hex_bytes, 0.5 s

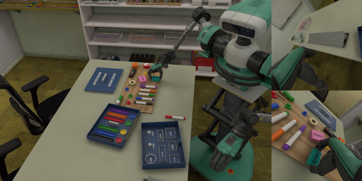R 79 1163 1576, 0 100 0, -98 0 21, 51, tips 15 14 125, 24 81 126, 6 80 126, -10 40 61, -21 40 55. L 307 950 684, -1 100 0, 79 1 62, 96, tips 15 12 123, 21 -106 124, 4 -106 125, -13 -107 122, -28 -104 102. Base. Camera 1196, -4 63 78, 100 6 0

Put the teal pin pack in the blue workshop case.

93E84D52C8008166779DA8008008008008008008008008008018057D97FA80A7E2800800800800800800000800800800800800800800800800800800800800800800800800800
